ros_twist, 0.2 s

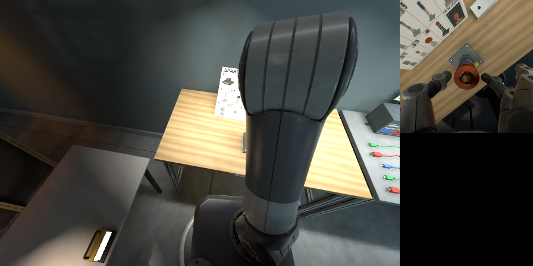R 521 -124 1040, 9 -11 -99, -79 -61 0, 67, tips 0 -46 176, 30 111 168, 0 45 178, -30 109 169. Base. Head 4 55. Camera 12 162 1605, 58 4 -82, 7 -100 0

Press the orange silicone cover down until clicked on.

twist: {linear: {x: 0.000, y: 0.000, z: 0.000}, angular: {x: 0.00, y: 0.00, z: 0.00}}
gripper: {position: 0.069}
thumb: {thumb_x: 0.000, thumb_y: 0.000, thumb_z: 0.000}
index: {index_x: 0.000, index_y: 0.032, index_z: -0.023}
middle: {middle_x: 0.000, middle_y: 0.000, middle_z: 0.000}
ring: {ring_x: 0.000, ring_y: 0.045, ring_z: -0.031}
cmd_vel: {linear: {x: 0.000, y: 0.000}, angular: {z: 0.00}}
head: {pan: 0.00, tilt: 0.00}
